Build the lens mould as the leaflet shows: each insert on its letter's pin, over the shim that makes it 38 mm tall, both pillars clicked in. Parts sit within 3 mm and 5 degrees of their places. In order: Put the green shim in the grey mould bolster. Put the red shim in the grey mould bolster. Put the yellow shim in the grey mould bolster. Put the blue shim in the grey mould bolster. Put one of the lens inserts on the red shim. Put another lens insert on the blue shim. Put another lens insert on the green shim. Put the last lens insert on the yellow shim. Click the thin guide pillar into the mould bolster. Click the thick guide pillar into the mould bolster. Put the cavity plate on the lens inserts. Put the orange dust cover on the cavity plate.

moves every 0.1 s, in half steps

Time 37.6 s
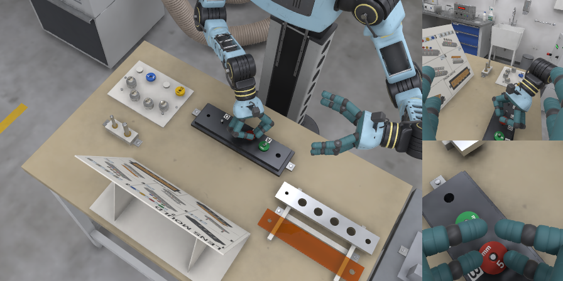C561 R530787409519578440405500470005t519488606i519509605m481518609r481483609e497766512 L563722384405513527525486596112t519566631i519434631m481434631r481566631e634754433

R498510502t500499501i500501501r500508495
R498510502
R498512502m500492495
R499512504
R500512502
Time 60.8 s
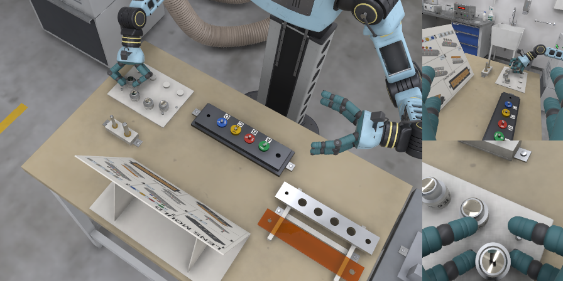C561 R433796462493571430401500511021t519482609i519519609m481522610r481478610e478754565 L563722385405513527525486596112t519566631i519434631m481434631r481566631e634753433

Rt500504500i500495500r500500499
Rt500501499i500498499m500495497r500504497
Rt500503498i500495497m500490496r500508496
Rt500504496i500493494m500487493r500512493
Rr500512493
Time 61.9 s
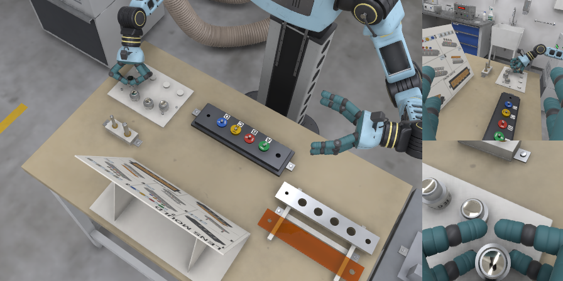C561 R433795462493571430401500511005t519488606i519509604m481521609r481479609e478754565 L563722385405513527525486596112t519566631i519434631m481434631r481566631e634753433

R536454483498498500500
R563450468498492500500
R589454455500488500500
R604460446500486500500
R611466441500486500500
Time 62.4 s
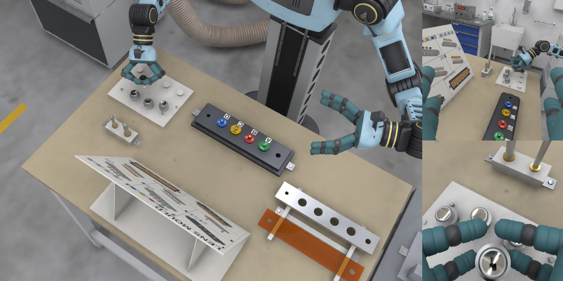C561 R447786453496571430400500505005t519488606i519509605m481521609r481479609e479756562 L563722385405513527525486596112t519566631i519434631m481434631r481566631e634753433

R613470440500484500500
R615474440500484500500
R615478442498484498500
R615480442498484498500
R615482442500484498500
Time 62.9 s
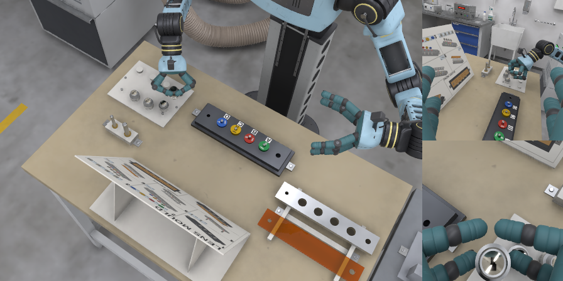C561 R473781439504571429400500494005t519488606i519509605m481521609r481479609e482762551 L563722385405513527525486596112t519566631i519434631m481434631r481566631e634753433

R615484442500484500500
R615488442500484500500
R615490442500484498500
R615492442500484498500
R615496442500484498500
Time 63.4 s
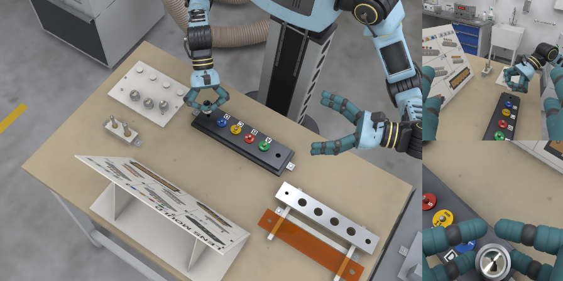C561 R500778425513571431402500482005t519488606i519509605m481521609r481479609e489767534 L563722384405513527525486596112t519566631i519434631m481434631r481566631e634753433

R615500442500484498500
R614504444500484500500
R608512447498486500500e539498436
R599520451498488500500
R571532466
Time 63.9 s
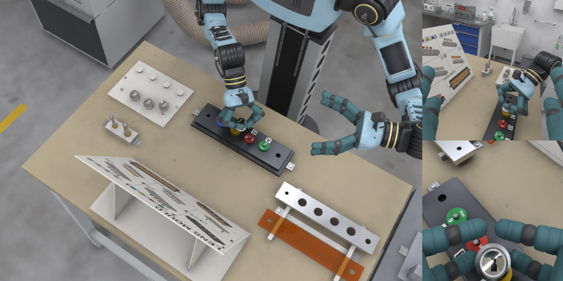C561 R525780411520571432404499471005t519488606i519509605m481521609r481479609e499768518 L564722384405513527525486596112t519566631i519434631m481434631r481566631e634754433

R541538482500496498500
R516530497
hold
R499504504
hold
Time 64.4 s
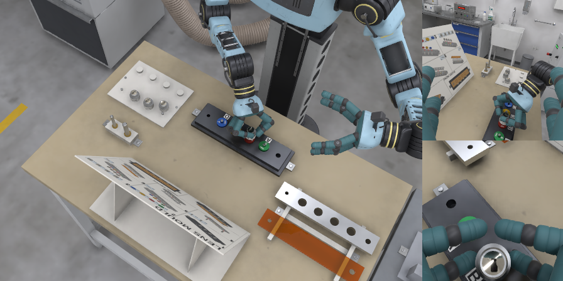C561 R530785408521571433405500469005t519488606i519509605m481521609r481479609e501768517 L563722385405513527525486596112t519566631i519434631m481434631r481566631e634754433

hold
hold
hold
R498500502502500502500
R500504502505500503500
R500506502
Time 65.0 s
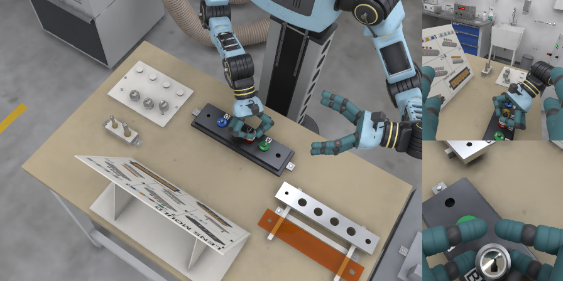C561 R530786408521572434405499469005t519488606i519509605m481521609r481479609e502768516 L563722385405513527525486596112t519566631i519434631m481434631r481566631e634754433

R500508502502500502500
R498510502
R499510504
R499512504
R500510502
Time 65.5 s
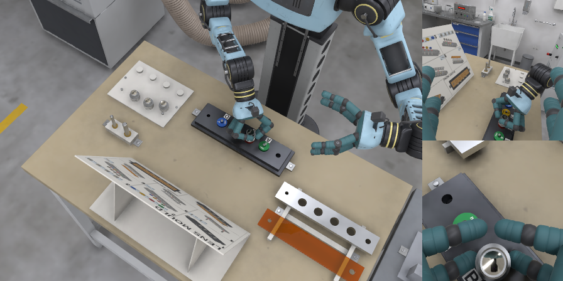C561 R530789408520573434405499469005t519488606i519509605m481521609r481479609e502768517 L563722385405513527525486596112t519566631i519434631m481434631r481566631e634754433

R500506502t500497501i500503501m500491495r500508495
Rt500491503i500510504m500498499r500501499
Rt500487505i500515506m500504501r500496501
Rt500489504i500514505m500505501r500495501
Rm500505501r500495501
